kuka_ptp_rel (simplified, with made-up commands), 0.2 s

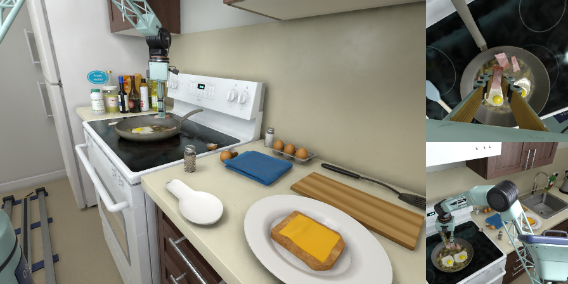R joints -22 29 97 0 54 57, 735 290 1016, 0 0 -100, -56 -83 0, 24. Torso joints 16. Base. Camera 251 -645 1259, 62 70 -35, 75 -65 4

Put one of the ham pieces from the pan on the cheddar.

PTP_REL {A1 1.81, A2 -1.68, A3 0.98, A4 -0.01, A5 0.65, A6 -2.71}
GRIP(23.6)
